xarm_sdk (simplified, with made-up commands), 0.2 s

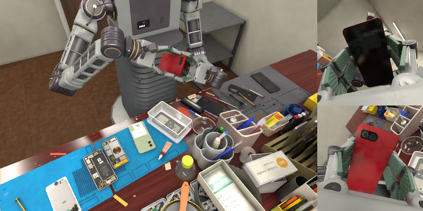R 467 -95 1050, 15 85 -51, 41 -52 -75, 72. L 472 -69 1033, -14 -85 51, -41 52 75, 80. Camera 999 -431 1505, -59 32 -74, 46 89 1
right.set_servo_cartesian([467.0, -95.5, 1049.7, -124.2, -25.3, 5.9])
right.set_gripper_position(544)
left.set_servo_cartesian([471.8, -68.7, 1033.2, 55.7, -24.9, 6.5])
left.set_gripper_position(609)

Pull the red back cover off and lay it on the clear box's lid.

right.set_servo_cartesian([467.1, -95.6, 1049.9, -124.1, -25.3, 5.9])
right.set_gripper_position(529)
left.set_servo_cartesian([469.7, -70.9, 1034.9, 55.7, -24.9, 6.5])
